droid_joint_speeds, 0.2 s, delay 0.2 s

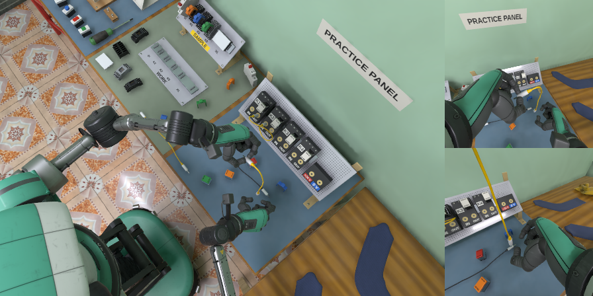R joints 71 57 -68 125 26 -83 130, 559 -165 128, 50 40 -77, 63 -78 0, 11, tips 18 28 106, 18 66 108, 7 44 74, -10 40 66, -22 39 60. L joints 88 12 -45 89 53 -86 70, 574 -83 329, -1 -56 -83, -100 2 -1, 0, tips 18 -34 106, 19 -54 108, 7 -45 63, -10 -43 56, -22 -41 51. Torso joints 216. Base. Camera 382 -212 1125, 19 23 -95, 77 -64 0

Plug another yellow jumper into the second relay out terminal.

[0.02, -0.13, 0.00, -0.13, -0.02, 0.00, -0.03, 0.88, 0.000, 0.000, 0.000, 0.000, 0.000, 0.000, 0.000, 0.000, 0.000, 0.000, 0.000, 0.000, 0.000, 0.000, 0.000, 0.00, 0.00, 0.00, 0.00, 0.00, 0.00, 0.00, 1.00, 0.000, 0.000, 0.000, 0.000, 0.000, 0.000, 0.000, 0.000, 0.000, 0.000, 0.000, 0.000, 0.000, 0.000, 0.000, 0.000, 0.000, 0.000, 0.00]
